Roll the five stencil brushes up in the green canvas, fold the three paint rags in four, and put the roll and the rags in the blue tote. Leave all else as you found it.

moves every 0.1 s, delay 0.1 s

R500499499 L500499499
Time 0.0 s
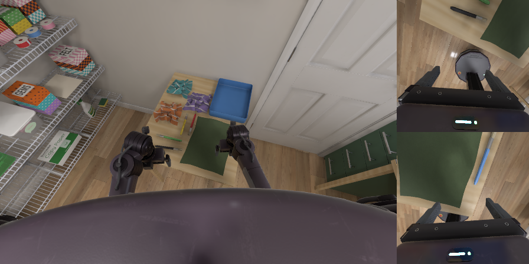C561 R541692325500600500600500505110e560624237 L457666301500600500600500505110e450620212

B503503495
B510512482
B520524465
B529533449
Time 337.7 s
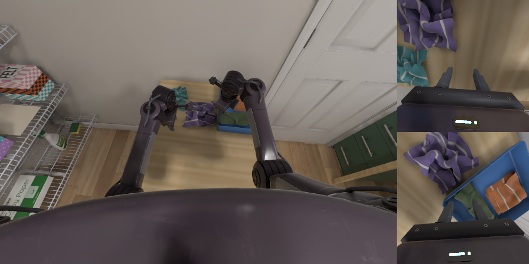C561 R531656366502598518556484581045e554613277 L474664352501600509489509401050e453618261

R482508492495483498500 L512506511498501500500
R483510492494483498500 L513507511498501500500
R484511492494483499500 L513507511497501500500
R486512492494484499500e497490515 L513507511497501500500
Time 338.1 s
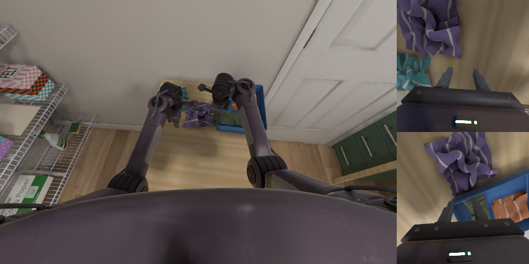C561 R523660362501599510533490594045e551611280 L479667358501600504488505401050e455615269

R487511493494485500500 L512506510498500500500
R489509494495487500500 L510505509498500500500
R492506495496491500500 L506503506
R495503496497495500500 L504502502
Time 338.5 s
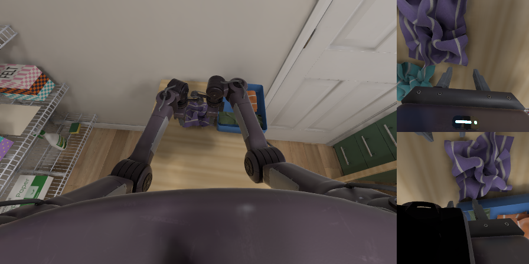C561 R518666359501600501511499599045e549608284 L484670362500600500488500401050e458610275

R498501497 L502501500500500500500
R500499498500499501500
hold
R500499499500500500500
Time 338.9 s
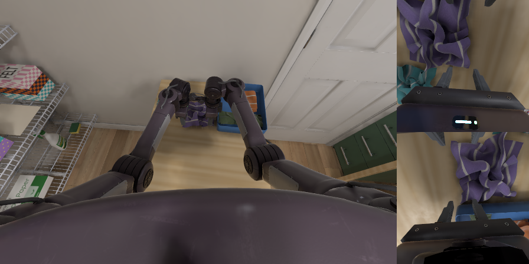C561 R517666359500600500508500600045e549607285 L485670363500600500488500401050e458610276

hold
hold
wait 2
R501499499 L499499499
hold
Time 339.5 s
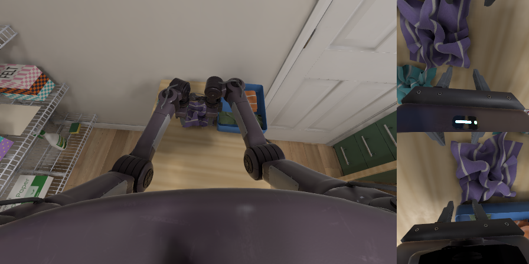C561 R517666359500600500509500600045e549607285 L485670363500600500488500401050e458610276

hold
hold
R500501498500500500493 L500500498500500500493
R500504498 L501502498
R501508498 L502504498
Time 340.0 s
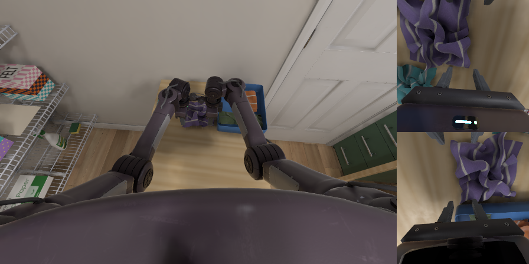C561 R518667359500600500509500600045e550607285 L484671363500600500488500401050e458610276

R502510498 L502506498
R502511498 L502507498
R502512498 L502508498
R501511498 L501507498
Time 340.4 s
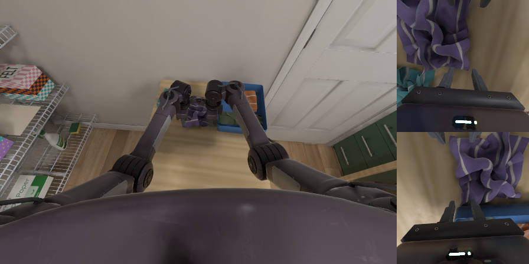C561 R518672359500600500509500600038e553608285 L485674362500600500488500401043e458610276

R501510498 L501507498
R500510498 L500508498
R500510499500500500497 L500507498
R500509499 L500507499
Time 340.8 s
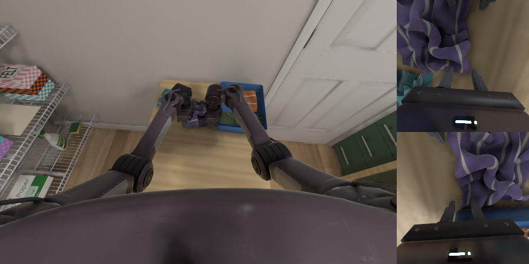C561 R518678359500600500509500600038e555607286 L486678362500600500488500401043e458609277

R500508499 L500507499
R500507499 L500507498
R500507499501500500500 L500506499
R500505499 L499504499
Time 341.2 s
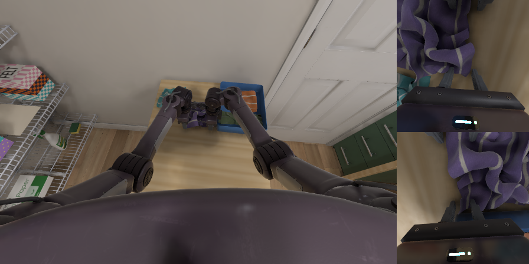C561 R519681359500600500509500600035e556607286 L486681362500600500488500401043e458609277

R500502498 L500502499
L500502499500500500497
hold
L499502498500500500490
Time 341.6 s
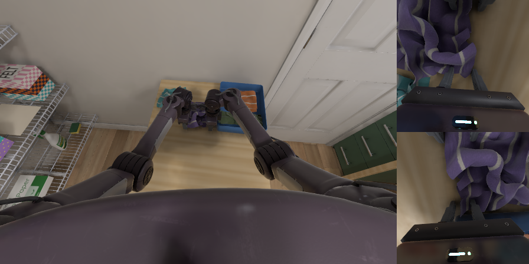C561 R519682360500600501509499600035e557607287 L486682363500600500488501401042e458609278

L499502498500500500490
hold
L499502498499500500509
hold
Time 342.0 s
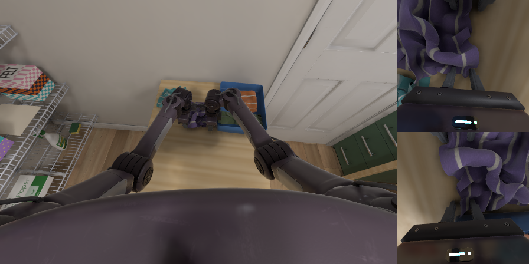C561 R519682360500600501509499600035e557607287 L486682363500600501488501401032e458609278

hold
hold
R500501498499500500497 L500502498499500500497
hold
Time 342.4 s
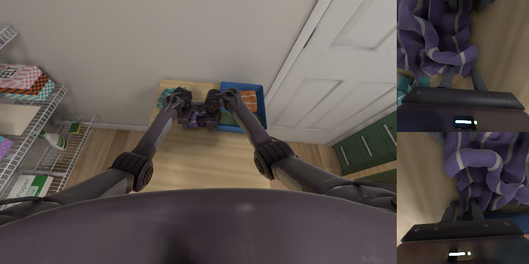C561 R519682360500600501509499600035e556607287 L486682363500600500488500401041e458609278

hold
hold
R500501498500500500497
L499502498500500500497
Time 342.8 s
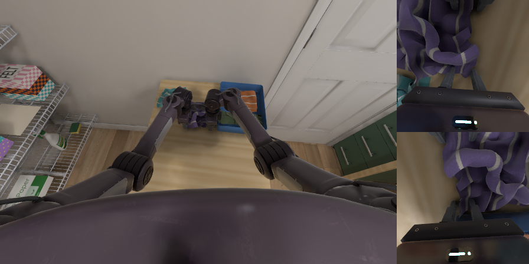C561 R519682360500600501509499600029e557607287 L486682363500600501488501401036e458608278

R500501498499500500497
L499502497499500500497
R500501498499500500497
L499502497499500501497
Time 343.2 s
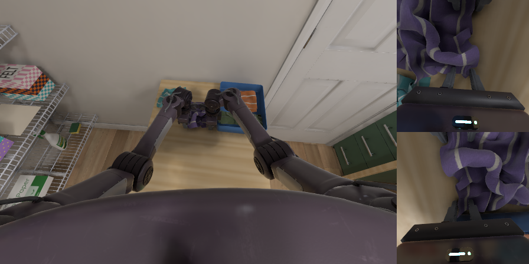C561 R518682360500600501509499600024e556607287 L486682363501600501488501401033e458608278

R500501498500500500497
L499502497499500500497
R501501497499500500497
L499502497499500500497
